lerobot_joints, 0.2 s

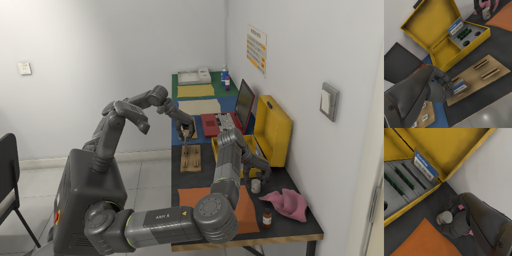R joints 135 35 -87 93 -106 84 -120, 668 -140 38, 0 0 -100, 100 -4 0, 35, tips 15 21 124, 24 70 126, 6 71 125, -10 40 66, -21 39 60. L joints 142 65 -82 115 95 -82 33, 535 241 77, 0 0 -100, -93 36 0, 5, tips 15 -37 125, 24 -57 126, 6 -57 126, -10 -40 66, -21 -39 60. Torso joints 39. Base. Camera 140 -999 713, 30 86 -41, 94 -35 -5
{"right_j1.pos": 134.6, "right_j2.pos": 35.4, "right_j3.pos": -87.2, "right_j4.pos": 93.2, "right_j5.pos": -106.0, "right_j6.pos": 84.1, "right_j7.pos": -119.9, "right_grip.pos": 37, "right_thumb_x.pos": 15.4, "right_thumb_y.pos": 20.6, "right_thumb_z.pos": 124.5, "right_index_x.pos": 23.9, "right_index_y.pos": 70.2, "right_index_z.pos": 125.6, "right_middle_x.pos": 5.9, "right_middle_y.pos": 71.1, "right_middle_z.pos": 125.3, "right_ring_x.pos": -9.7, "right_ring_y.pos": 39.8, "right_ring_z.pos": 66.5, "right_little_x.pos": -20.8, "right_little_y.pos": 39.0, "right_little_z.pos": 60.0, "left_j1.pos": 142.1, "left_j2.pos": 64.6, "left_j3.pos": -81.8, "left_j4.pos": 115.0, "left_j5.pos": 94.6, "left_j6.pos": -82.2, "left_j7.pos": 32.7, "left_grip.pos": 5, "left_thumb_x.pos": 15.3, "left_thumb_y.pos": -37.5, "left_thumb_z.pos": 125.3, "left_index_x.pos": 23.8, "left_index_y.pos": -57.5, "left_index_z.pos": 125.7, "left_middle_x.pos": 6.2, "left_middle_y.pos": -56.9, "left_middle_z.pos": 126.4, "left_ring_x.pos": -9.7, "left_ring_y.pos": -40.4, "left_ring_z.pos": 65.7, "left_little_x.pos": -21.5, "left_little_y.pos": -39.3, "left_little_z.pos": 59.9, "t1.pos": 38.5, "forward.pos": 0.0, "left.pos": 0.0, "turn_left.pos": 0.0}

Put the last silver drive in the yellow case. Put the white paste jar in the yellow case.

{"right_j1.pos": 134.6, "right_j2.pos": 35.4, "right_j3.pos": -87.1, "right_j4.pos": 93.2, "right_j5.pos": -106.0, "right_j6.pos": 84.2, "right_j7.pos": -119.9, "right_grip.pos": 28, "right_thumb_x.pos": 15.4, "right_thumb_y.pos": 24.6, "right_thumb_z.pos": 124.4, "right_index_x.pos": 23.9, "right_index_y.pos": 64.2, "right_index_z.pos": 125.6, "right_middle_x.pos": 5.9, "right_middle_y.pos": 66.1, "right_middle_z.pos": 125.3, "right_ring_x.pos": -9.7, "right_ring_y.pos": 39.7, "right_ring_z.pos": 66.4, "right_little_x.pos": -20.6, "right_little_y.pos": 39.0, "right_little_z.pos": 60.1, "left_j1.pos": 142.1, "left_j2.pos": 64.5, "left_j3.pos": -81.8, "left_j4.pos": 115.0, "left_j5.pos": 94.6, "left_j6.pos": -82.2, "left_j7.pos": 32.7, "left_grip.pos": 0, "left_thumb_x.pos": 15.3, "left_thumb_y.pos": -40.5, "left_thumb_z.pos": 124.3, "left_index_x.pos": 23.8, "left_index_y.pos": -54.5, "left_index_z.pos": 125.7, "left_middle_x.pos": 6.2, "left_middle_y.pos": -54.9, "left_middle_z.pos": 125.4, "left_ring_x.pos": -9.7, "left_ring_y.pos": -40.5, "left_ring_z.pos": 65.7, "left_little_x.pos": -21.3, "left_little_y.pos": -39.3, "left_little_z.pos": 60.0, "t1.pos": 38.5, "forward.pos": -0.1, "left.pos": -0.1, "turn_left.pos": 0.0}
